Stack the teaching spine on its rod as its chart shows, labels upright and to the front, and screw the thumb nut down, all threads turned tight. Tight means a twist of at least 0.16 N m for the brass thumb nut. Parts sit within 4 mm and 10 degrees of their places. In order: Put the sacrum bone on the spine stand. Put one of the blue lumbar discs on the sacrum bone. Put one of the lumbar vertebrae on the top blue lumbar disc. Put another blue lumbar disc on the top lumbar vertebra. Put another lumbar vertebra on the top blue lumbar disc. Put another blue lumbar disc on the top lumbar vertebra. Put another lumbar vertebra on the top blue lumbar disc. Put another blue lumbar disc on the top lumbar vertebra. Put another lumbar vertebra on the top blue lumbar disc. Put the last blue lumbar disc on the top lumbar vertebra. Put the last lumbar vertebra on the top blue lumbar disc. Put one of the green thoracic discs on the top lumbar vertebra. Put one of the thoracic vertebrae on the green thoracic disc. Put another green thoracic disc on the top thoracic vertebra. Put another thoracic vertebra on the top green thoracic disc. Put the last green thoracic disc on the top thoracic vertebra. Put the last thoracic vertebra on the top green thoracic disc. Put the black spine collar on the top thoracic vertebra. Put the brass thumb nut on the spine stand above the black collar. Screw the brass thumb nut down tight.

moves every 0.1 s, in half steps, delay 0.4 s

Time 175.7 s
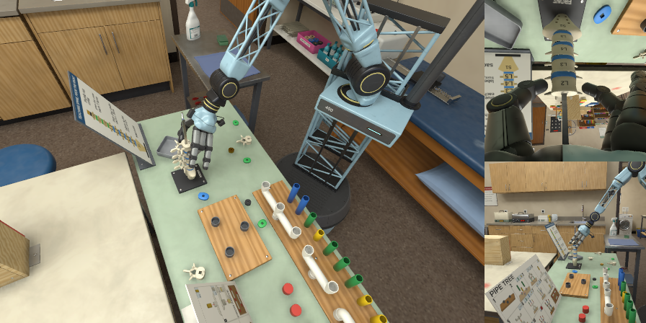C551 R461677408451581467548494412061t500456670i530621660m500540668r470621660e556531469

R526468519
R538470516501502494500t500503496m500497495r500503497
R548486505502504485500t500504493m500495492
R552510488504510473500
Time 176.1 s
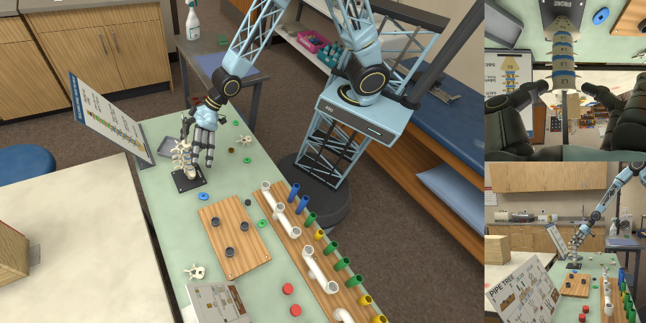C551 R463674410451581467548494412059t500458667i530625657m500540668r470622660e559528470

R550532478506516465500t500502495m500496496
R547548463509522459500t500501497m500496499
R541558460510528453500t500501498m500497499
R533566455512534452500t500502500
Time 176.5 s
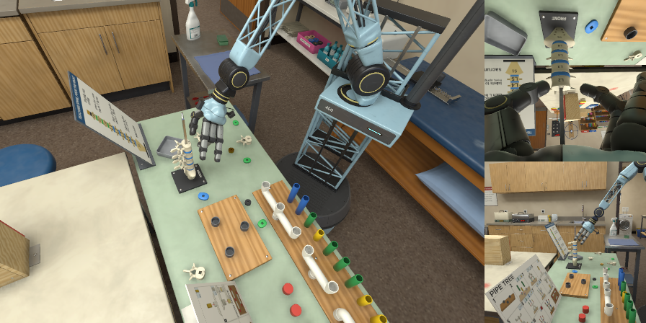C551 R475672411460587471542489410049t500462660i530625657m500535661r470621660e565524471

R528574451514540455500e448560415
R520580449512544466500t500500503i500498502m500496499r500502498
R509582451506544480500t500500501i500501500m500500501r500504497
R500580455501542490500t500499500m500499500
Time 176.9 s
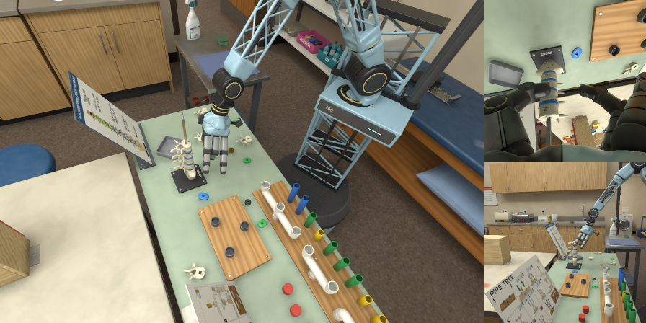C551 R483683404483597482520486403045t500463657i530625657m500532660r470621660e559530456

R489576460500536496500t500502498i500499501m500498499r500503497
R480566465499528498500t500500499i500499500m500501500r500502498
R472556471499522498500t500499500m500501500
R472544478497516499500t500501500i500499500m500498499r500498501
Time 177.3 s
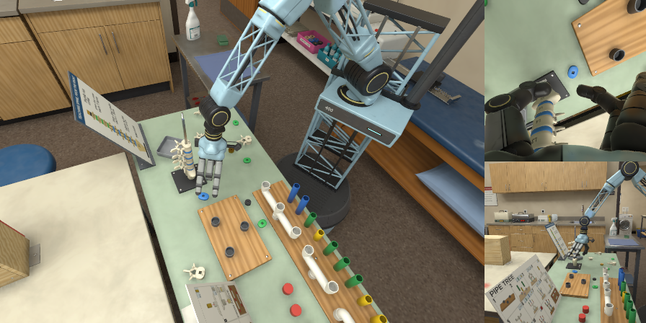C551 R485701393496599490485490402043t500464659i530625657m500530660r470623659e550543439

R472536482498510501500t500503499i500497502m500495498r500493506
R481522488t500503499i500495504r500493506
R491510494t500504499i500494504r500492506
Rt500500501i500511490m500505502r500505495
